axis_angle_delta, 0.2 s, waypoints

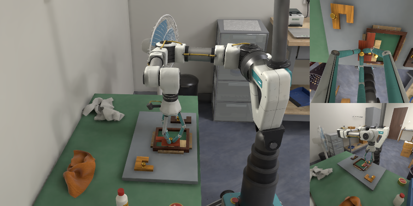R 442 39 894, 0 0 -100, -55 -83 0, 8, tips 0 -9 199, 9 6 199, -10 6 199. Base. Camera 548 1109 1708, -4 -86 -51, -100 6 -3

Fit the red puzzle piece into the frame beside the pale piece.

position: 1.3 -2.3 0.0; rotation: 0.00 0.00 -1.00 29.0; gripper: 0.7; thumb: 0.0 1.5 -0.6; index: -2.0 -1.2 -0.9; middle: 2.0 -1.2 -0.9
base: 0.0 0.0 0.0
